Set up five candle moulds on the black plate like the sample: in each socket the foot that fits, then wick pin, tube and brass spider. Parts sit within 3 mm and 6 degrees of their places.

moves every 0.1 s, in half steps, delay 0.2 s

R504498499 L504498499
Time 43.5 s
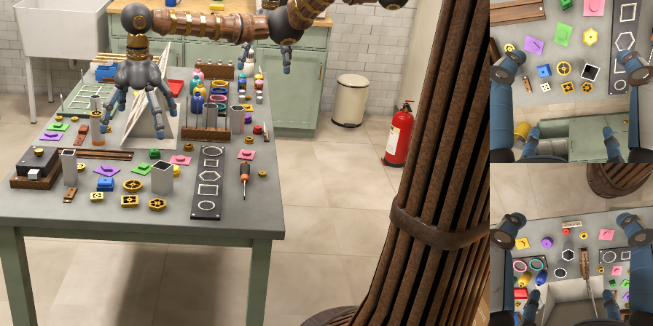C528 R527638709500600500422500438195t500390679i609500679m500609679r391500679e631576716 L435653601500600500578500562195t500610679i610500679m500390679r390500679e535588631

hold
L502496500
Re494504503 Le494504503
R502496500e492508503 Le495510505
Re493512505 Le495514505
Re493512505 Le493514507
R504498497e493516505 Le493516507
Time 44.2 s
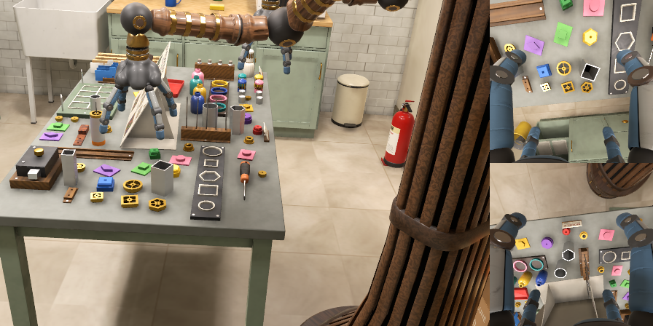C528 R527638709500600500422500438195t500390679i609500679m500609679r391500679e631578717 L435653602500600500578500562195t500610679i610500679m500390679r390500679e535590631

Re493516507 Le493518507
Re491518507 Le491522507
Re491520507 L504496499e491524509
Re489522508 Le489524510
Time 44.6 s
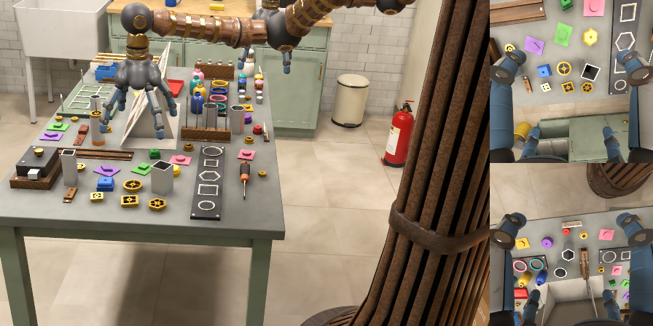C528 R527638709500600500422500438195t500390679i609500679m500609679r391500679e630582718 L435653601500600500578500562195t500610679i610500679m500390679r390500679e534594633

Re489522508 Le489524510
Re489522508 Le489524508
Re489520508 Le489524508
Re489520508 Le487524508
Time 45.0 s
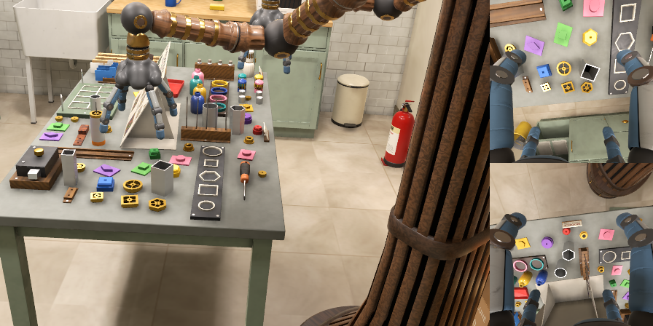C528 R527638709500600500422500438195t500390679i609500679m500609679r391500679e629587720 L435653601500600500578500562195t500610679i610500679m500390679r390500679e533600635

Re489522506 Le487524508
Re489522506 Le487522508
Re489520506 Le489522508
Re489520506 Le489522508
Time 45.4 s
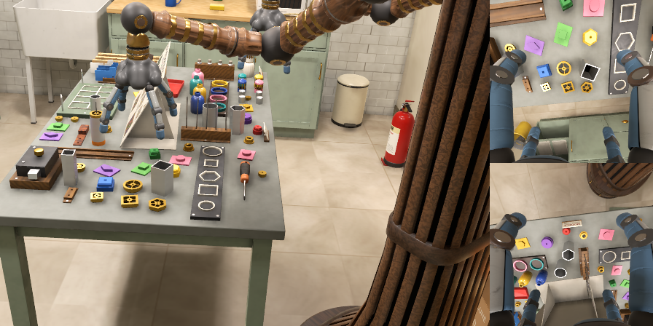C528 R527638709500600500422500438195t500390679i609500679m500609679r391500679e628593722 L435652601500600500578500562195t500610679i610500679m500390679r390500679e531606637

Re489520506 Le489522508
Re489518506 Le487522508
R504500499e491516505 Le489520506
Re490514503 Le491516505
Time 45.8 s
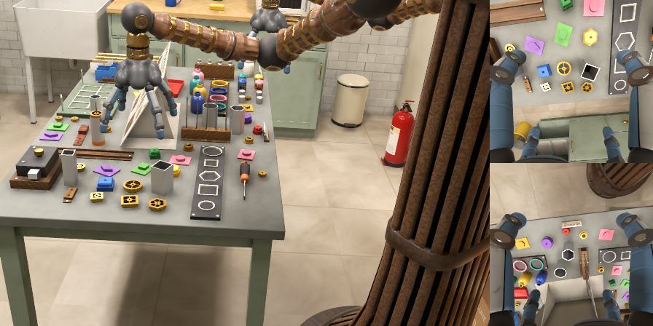C528 R527638709500600500422500438195t500390679i609500679m500609679r391500679e626597723 L435652601500600500578500562195t500610679i610500679m500390679r390500679e528611638

Re492510503 L504500497e492512503
Re492508501 Le494510503
hold
Re496504501 Le496504503
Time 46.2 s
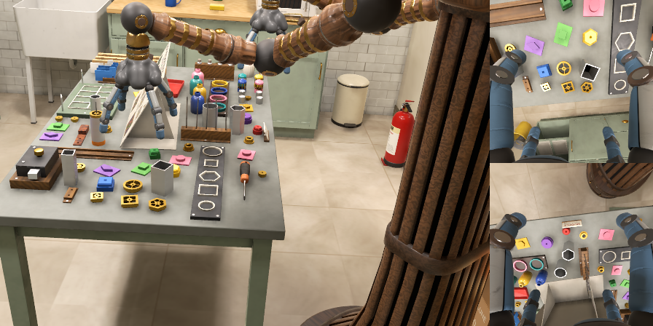C528 R527638709500600500422500438195t500390679i609500679m500609679r391500679e625600724 L435653601500600500578500562195t500610679i610500679m500390679r390500679e527614639

hold
L502500500
R502500500
hold
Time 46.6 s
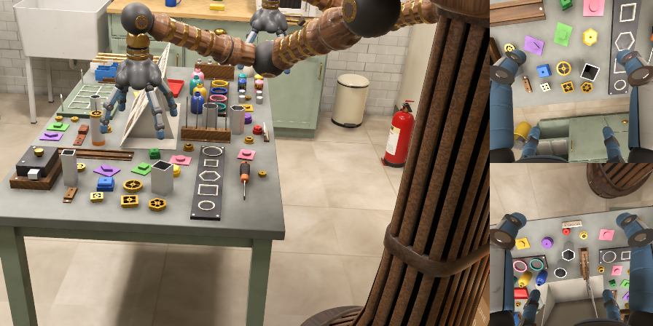C528 R527638709500600500422500438195t500390679i609500679m500609679r391500679e625601724 L435653601500600500578500562195t500610679i610500679m500390679r390500679e526615639

hold
R533498505t500502500i499500500m500499500r501500500e529484520 L505502505500514500500t500498500i498500500m500502500r502500500e505490509
R564496511t500507500i493500500m500493500r507500500e565466541 L508508511500528500500t500493500i493500500m500507500r507500500e511482519
R592492520t500512500i488500500m500488500r512500500e593450553 L511510517500532502500t500488500i488500500m500512500r512500500e515478522
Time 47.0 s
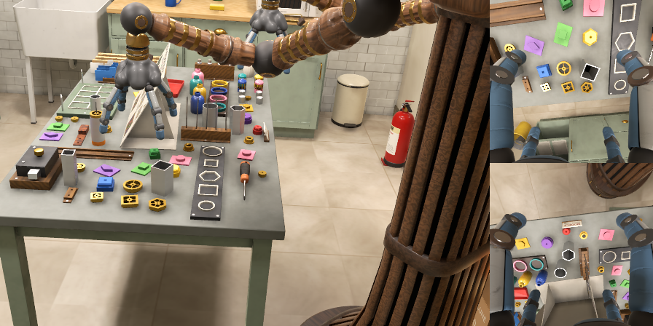C528 R527638709500600500422500438195t500391679i609500679m500609679r391500679e627599726 L435653601500600500579500561195t500610679i610500679m500390679r390500679e527614640

R609494524t500511500i489500500m500489500r511500500e609438554 L511510519500530502500t500489500i489500500m500511500r511500500e515478522
R615494523t500508500i489500500m500489500r511500500e617424549 L511510521500530500500t500492500i489500500m500511500r511500500e515476522
R612494521t500505500i489500500m500489500r511500500e617414541 L511514519500532500500t500495500i489500500m500511500r511500500e513476520
R610494522t500504500i489500500m500489500r511500500e615428527 L509516521500532500500t500495500i489500500m500511500r511500500e517476522
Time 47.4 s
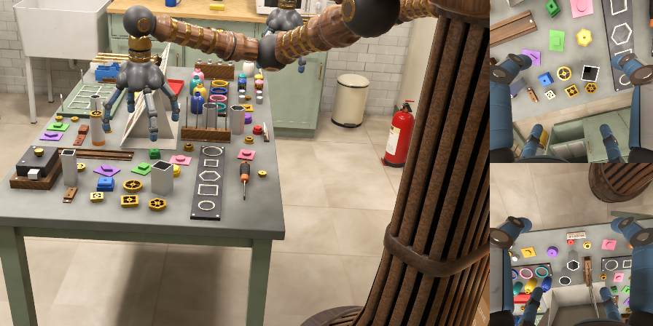C528 R547637713499600501422500438174t500403679i597500679m500597679r403500679e650586737 L436656605500600500591500541174t500597679i597500679m500403679r403500679e530609645

R612494521t500506500i489500500m500489500r511500500e613466511 L507520521500532500500t500494500i489500500m500511500r511500500e517478520
R612494521t500507500i489500500m500489500r511500500e611494499 L508520523500532500500t500493500i489500500m500511500r511500500e517476520
R612496521t500508500i489500500m500489500r511500500e610504491 L508520525500530502500t500492500i489500500m500511500r511500500e517478518
R610496522t500508500i489500500m500489500r511500500e609504484 L508520525500530502500t500492500i489500500m500511500r512500500e518494511
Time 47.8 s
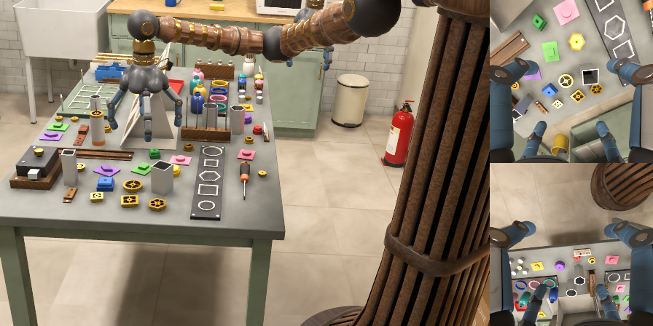C528 R574636719499600501422500438151t500411679i582500679m500582679r418500679e676577741 L438660611500600500599500514151t500588679i582500679m500418679r418500679e534604649

R610494520t500509500i489500500m500489500r511500500e608502478 L510522525498532500500t500491500i488500500m500512500r512500500e518512501
R608494518t500509500i488500500m500488500r512500500e607498474 L508524525498532500500t500491500i488500500m500512500r512500500
R602494519t500509500i488500500m500488500r512500500e600500469 L506524525500530500500t500491500i488500500m500512500r512500500
R583496516t500509500i488500500m500488500r512500500e581496472 L506526525502530500500t500491500i488500500m500512500r512500500
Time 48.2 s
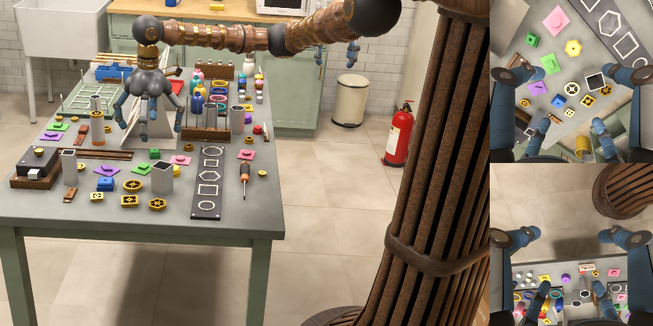C528 R598636724499600500422499438127t500422679i568500679m500568679r432500679e702578736 L440665617500600499599500489126t500577679i568500679m500432679r432500679e538605650

R560496511t500510500i488500500m500488500r512500500e553498478 L504526526502532500500t500489500i488500500m500512500r512500500
R531498503t500512500i487500500m500487500r513500500e525498490 L504528526500532500500t500488500i488500500m500512500r512500500
R508498499t500512500i487500500m500487500r513500500 L502528528500532500500t500488500i488500500m500512500r512500500
Rt500513500i494500500m500494500r506500500 L504528526500530500500t500488500i494500500m500506500r506500500
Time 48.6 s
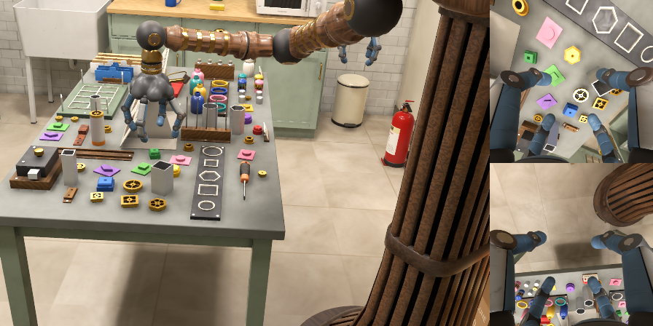C528 R612635728499600500422499438099t500435679i554500679m500554679r446500679e716577731 L441671624500600500594500466098t500564679i554500679m500446679r446500679e541610649

Rt500513500i495500500m500495500r505500500 L504528526502530500500t500487500i495500500m500505500r505500500
Ri498500499m500498499r502500499 L504528526502532502500t500495499i498500499
Rt500507498i486500496m500486496r514500496 L504526524500532502500t500493498i486500496m500514496r514500496
R501498496t500503500i499500500m500499500r501500500 L502526524500530500500t500497500i499500500m500501500r501500500e503512493
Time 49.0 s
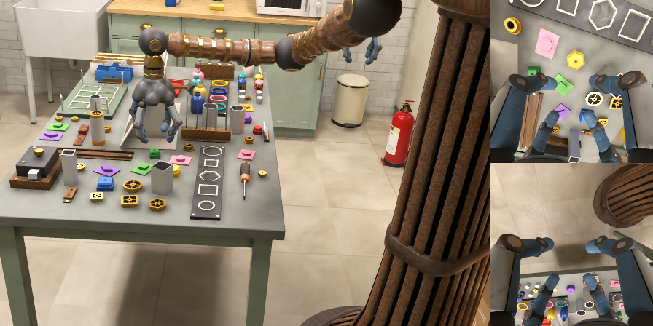C528 R612635728500600500422500438077t500449679i546500679m500546679r454500679e715577731 L442677629500600500585500447078t500551679i547500679m500453679r454500679e544615647

Rt500507498i493500498m500493498r507500498 L500528524500530500500t500496501e501510494
Rt500502501i505500502m500506502r494500502 L500528524502532500500t500499500i501500500m500499500r498500500e500514490
Ri504500501m500504501r496500501 L499526522502532500500t500498500i503500500m500497500r497500500e500516488
L499526520500532500500t500499500i502500500m500498500r498500500e499514490
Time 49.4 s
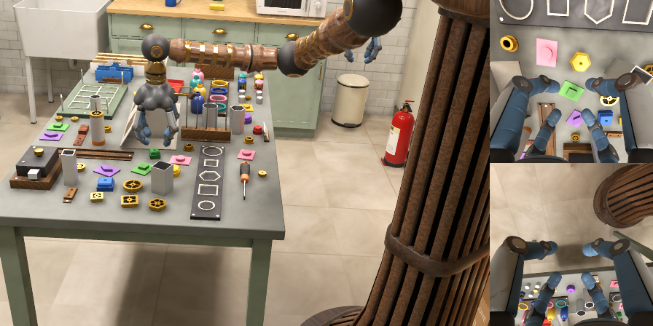C528 R612635728500600500422500438063t500457678i540500678m500540678r460500678e716577731 L442684636500600500567500426070t500546679i543500678m500457679r457500679e546618646

L499526518500532500500
L497524519502530502500i501500501
L496522517502530502500
L498522516500532500500
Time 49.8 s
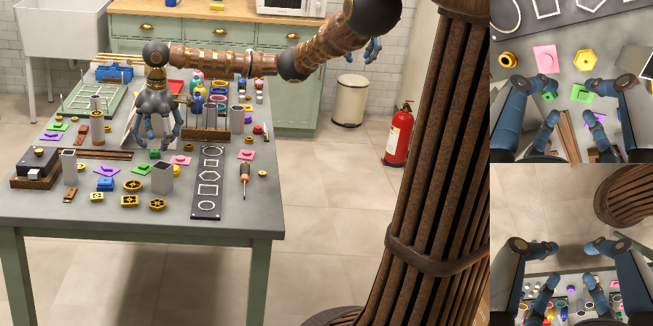C528 R612635728500600500422500438069t500455679i544500679m500544679r456500679e715577731 L442689641500600499550500413070t500545679i545500678m500455678r455500678e546621643

L498522514500530500500
L496520513502518500500
L496518511
L497514509
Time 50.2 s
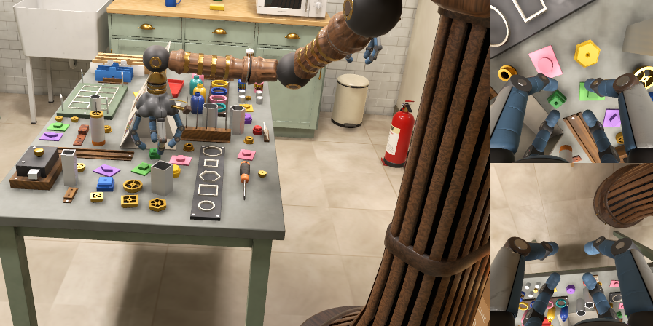C528 R612635728500600500422500438069t500455679i544500679m500544679r456500679e715577731 L441694645500600500529500404070t500545679i545500679m500455678r455500678e545624641

L497512509
L499508504
hold
hold
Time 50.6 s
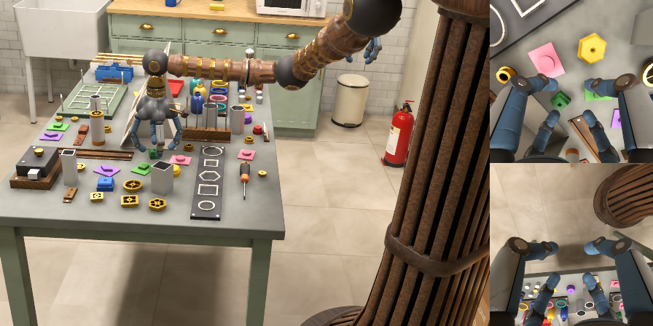C528 R612635728500600500422500438069t500455679i544500679m500544679r456500679e716577731 L440697648500600500529500404070t500545679i545500679m500455678r455500678e544625640

hold
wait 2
R499498494 L499498494e497492505
R499496494
hold
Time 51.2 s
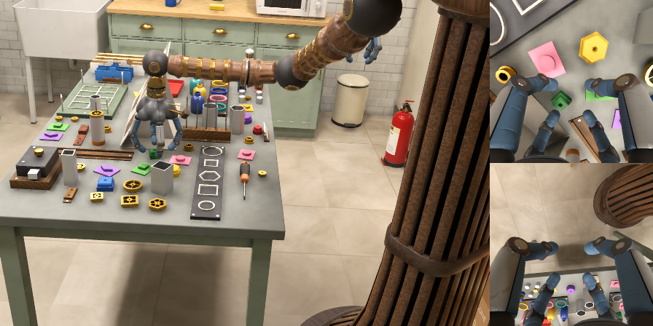C528 R612635728500600500422500438069t500455679i544500679m500544679r456500679e715577731 L440697647500600500529500404070t500545679i545500679m500455678r455500678e545624641

R499498496
hold
L500502498
L497512507
L493522517
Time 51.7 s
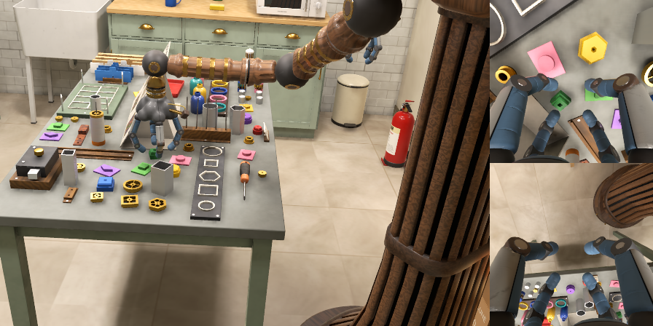C528 R612635727500600500422500438069t500455679i544500679m500544679r456500679e715577731 L440697647500600500529500404070t500545679i545500679m500455678r455500678e544624641

L491528520
L494530517
L496526511
L499518506
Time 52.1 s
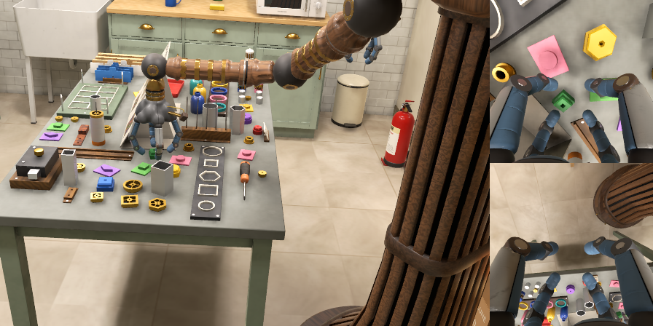C528 R612635727500600500422500438069t500455679i544500679m500544679r456500679e715577731 L439703652500600500529500404070t500545679i545500679m500455678r455500678e542624640

L500510502
hold
hold
hold
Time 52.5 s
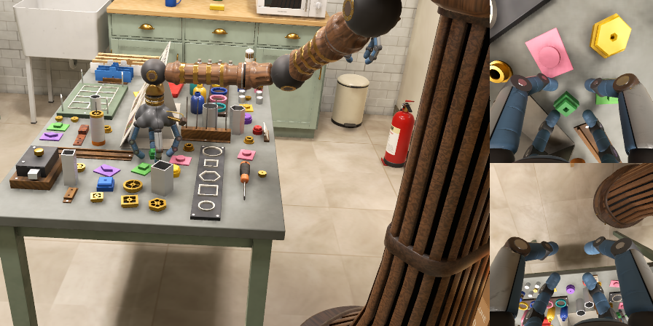C528 R612635727500600500422500438069t500455679i544500679m500544679r456500679e715577731 L438706653500600500529500404070t500545679i545500679m500455678r455500678e541625639

L499498496t500494500i494500500m500505500r505500500
L501498494t500489500i488500500m500510500r510500500
L502498490t500488500i487500500m500511500r511500500
L502500490t500499500i498500499m500501500r501500500
L502500488t500492497i487500495m500512496r512500496
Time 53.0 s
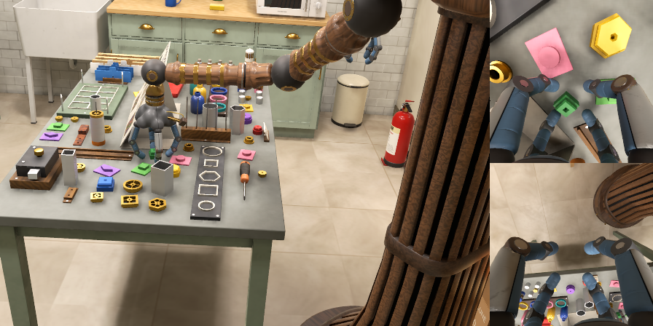C528 R612635727500600500422500438069t500455679i544500679m500544679r456500679e715577731 L439706652500600500529500404053t500535679i536500679m500463679r463500679e542625639

L504498487t500497500i497500500m500502500r502500500
L504498487m500503501r503500501
L504500487t500500501i500500501m500501500r501500500
L502500488t500487494i482500491m500519492r519500492
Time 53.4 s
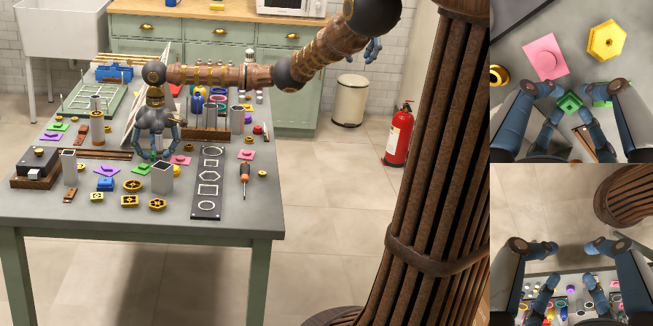C528 R612635727500600500422500438069t500455679i544500679m500544679r456500679e715577731 L439706650500600500529500404043t500531678i529500678m500468678r468500677e543626639

L502498490t500478489i469500483m500531484r531500484
Lt500484492i478500488m500522489r522500489
Lt500510505i512500506m500488506r489500506
Lt500513505i515500506m500486507r487500506
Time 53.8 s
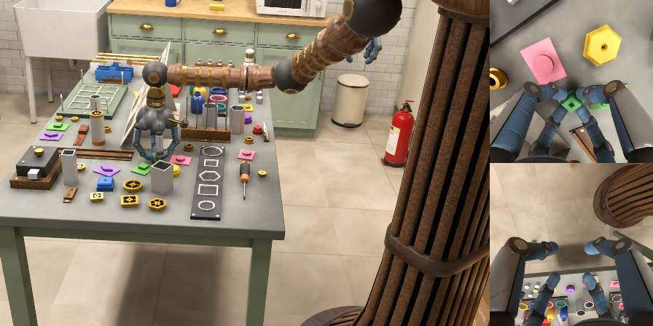C528 R612635727500600500422500438069t500455679i544500679m500544679r456500679e715577731 L440705649500600500529501404023t500522675i520500674m500479674r478500674e544627638

Lt500514506i517500507m500484507r485500507
L500502498t500505502i508500503m500494502r492500503
Lt500498500i499500500m500501500r500500499
Lt500491498i491500498m500509498r509500498
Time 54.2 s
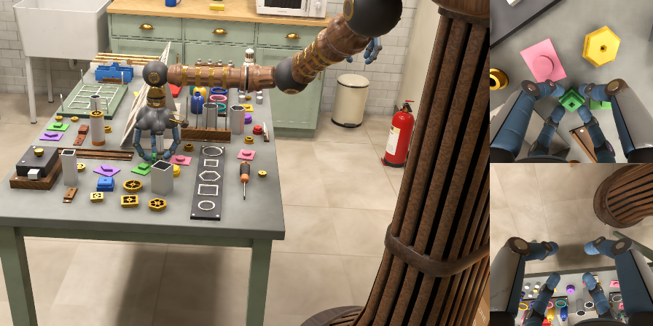C528 R612635727500600500422500438069t500455679i544500679m500544679r456500679e715577731 L440706649500600500529500404050t500535680i535500680m500465680r465500681e544627638

Li489500499m500508499
Lt500493499i493500499m500507499
Lt500495500i494500500m500506500r506500500
Lt500498501i495500500m500506500r505500500
